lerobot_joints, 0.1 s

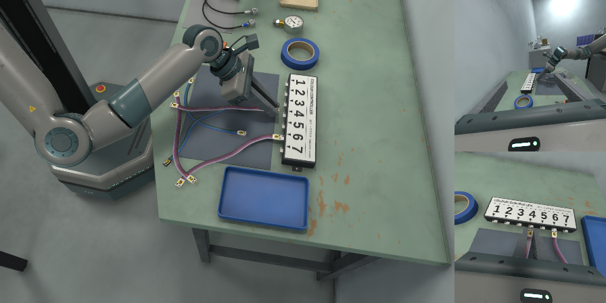R joints 45 29 -51 101 -159 77 47, 758 -174 838, 68 4 -73, 6 -100 0, 14. L joints 36 20 9 90 94 -91 127, 684 211 1049, 28 -95 -14, -96 -28 -3, 128. Torso joints 693. Camera 735 -687 1498, -9 48 -87, 98 21 2
{"right_j1.pos": 44.8, "right_j2.pos": 29.4, "right_j3.pos": -50.6, "right_j4.pos": 101.2, "right_j5.pos": -158.7, "right_j6.pos": 77.2, "right_j7.pos": 47.5, "right_grip.pos": 11, "left_j1.pos": 35.9, "left_j2.pos": 20.4, "left_j3.pos": 9.3, "left_j4.pos": 90.3, "left_j5.pos": 93.6, "left_j6.pos": -90.8, "left_j7.pos": 127.2, "left_grip.pos": 100, "t1.pos": 692.9}

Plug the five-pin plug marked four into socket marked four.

{"right_j1.pos": 43.9, "right_j2.pos": 29.3, "right_j3.pos": -50.8, "right_j4.pos": 100.2, "right_j5.pos": -159.5, "right_j6.pos": 75.7, "right_j7.pos": 47.5, "right_grip.pos": 0, "left_j1.pos": 35.9, "left_j2.pos": 20.4, "left_j3.pos": 9.2, "left_j4.pos": 90.3, "left_j5.pos": 93.6, "left_j6.pos": -90.8, "left_j7.pos": 127.2, "left_grip.pos": 100, "t1.pos": 693.0}
